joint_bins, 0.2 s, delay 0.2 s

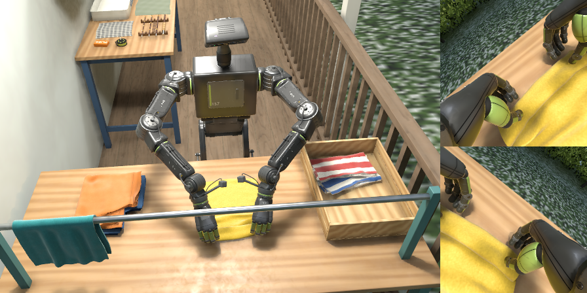R joints 91 22 -116 67 79 -35 49, 647 -88 840, -5 14 -99, 98 19 -3, 24, tips 15 28 125, 21 66 125, 4 66 125, -13 67 121, -28 69 109. L joints 93 21 -119 72 75 -34 58, 629 71 842, -5 -14 -99, -98 19 3, 23, tips 15 -28 125, 21 -66 125, 4 -66 125, -12 -67 121, -27 -69 109. Torso joints 392. Base. Camera 1586 -81 2119, -75 2 -66, 6 100 -3

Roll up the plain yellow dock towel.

124 127 129 124 128 129 126 65 128 128 128 128 128 128 128 128 128 128 128 128 128 128 128 124 126 130 123 133 128 121 63 128 128 128 128 128 128 128 128 128 128 128 128 128 128 128 128 128 128 128
